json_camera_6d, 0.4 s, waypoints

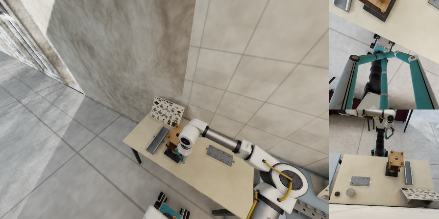R 115 329 726, 1 70 71, 81 41 -41, 0, tips 0 -3 200, 6 4 200, -6 4 200. Base. Camera 1147, 0 -70 -71
{"arm": {"position": [0.115, 0.329, 0.726], "rotation": [0.583, -0.580, 0.569, 0.813, 0.412, -0.413], "gripper": 0.000, "thumb": [0.000, -0.003, 0.200], "index": [0.006, 0.004, 0.200], "middle": [-0.006, 0.004, 0.200]}, "base": [0.000, 0.000, 0.000]}

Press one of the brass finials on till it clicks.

{"arm": {"position": [0.113, 0.328, 0.726], "rotation": [0.583, -0.580, 0.569, 0.813, 0.411, -0.413], "gripper": 0.000, "thumb": [0.000, 0.001, 0.198], "index": [0.000, 0.001, 0.197], "middle": [0.001, 0.000, 0.198]}, "base": [0.014, -0.008, 0.033]}
